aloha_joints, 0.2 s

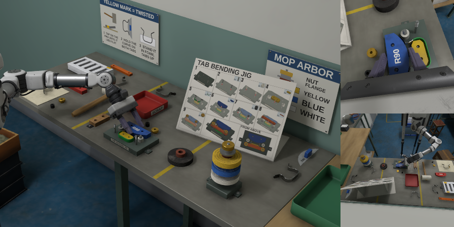R joints -51 80 89 104 70 58 44, 737 -172 842, 1 -71 -71, -100 -2 0, 54. Torso joints 568. Base. Camera -287 -1276 1816, 64 57 -52, 68 -74 2
[-0.888, 1.390, 1.556, 1.821, 1.228, 1.010, 0.762, 0.49, 0.568, 0.000, 0.000, 0.000]

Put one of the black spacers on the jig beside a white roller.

[-0.889, 1.406, 1.538, 1.827, 1.215, 1.021, 0.751, 0.49, 0.568, 0.000, 0.000, 0.000]
